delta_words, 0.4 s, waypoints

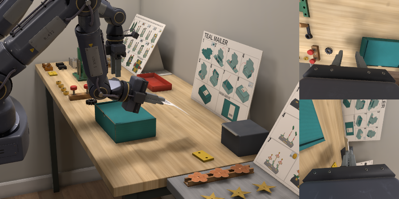R 37 488 1407, 88 34 35, 31 -94 12, 0. L -134 477 1715, -1 100 0, 40 0 -91, 40. Base. Camera 640, 0 33 95, 100 0 0

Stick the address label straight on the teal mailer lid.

R left 110 down 6 away 57 tipaway 1 ccw 2 tipright 3 L right 0 tipaway 0 B500500500
